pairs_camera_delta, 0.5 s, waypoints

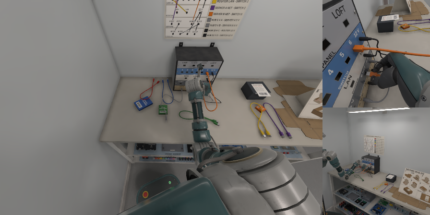R 266 -141 767, -2 -17 99, 99 15 5, 2, tips 14 34 124, 17 57 126, 6 45 63, -10 43 55, -22 42 51. Base. Camera 633, 0 -58 -82

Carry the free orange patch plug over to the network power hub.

position x=+0 y=-2 z=+2 rotation rx=+0.6 ry=-0.2 rz=+1.0 grip=-1 thumb thumb_x=+3 thumb_y=+17 thumb_z=-5 index index_x=+2 index_y=-15 index_z=-6 middle middle_x=+0 middle_y=+0 middle_z=+0 ring ring_x=-1 ring_y=+1 ring_z=+0 little little_x=+1 little_y=-1 little_z=+1 | base forward=+0 left=+0 turn_left=+0.0
